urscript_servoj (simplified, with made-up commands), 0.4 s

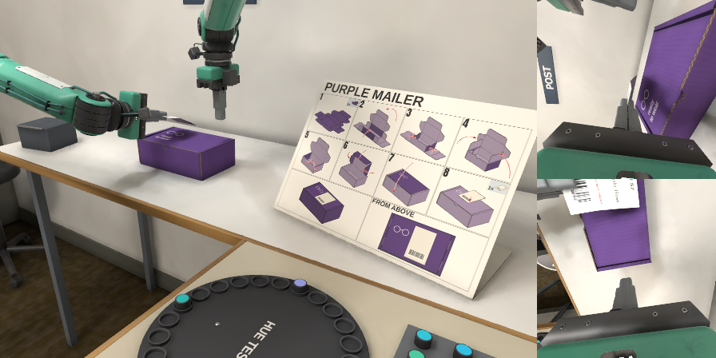R joints 83 23 -112 70 92 -64 -41, 689 -162 158, 0 0 -100, 100 -3 0, 0. L joints 46 15 -95 86 -34 -76 14, 643 -2 144, 98 0 -21, -21 1 -98, 0. Torso joints 883. Base. Camera -111 -768 398, 80 46 -38, 50 -86 1
right: servoj([1.4486, 0.4086, -1.9609, 1.2174, 1.6093, -1.1145, -0.7149])
right: rq_move(255)
left: servoj([0.8086, 0.2705, -1.6535, 1.4930, -0.5959, -1.3226, 0.2460])
left: rq_move(255)
set_torso([0.883])
set_base([0.000, 0.000, 0.0000])

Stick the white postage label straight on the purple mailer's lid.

left: servoj([0.8023, 0.1473, -1.6628, 1.3572, -0.6026, -1.2950, 0.2651])
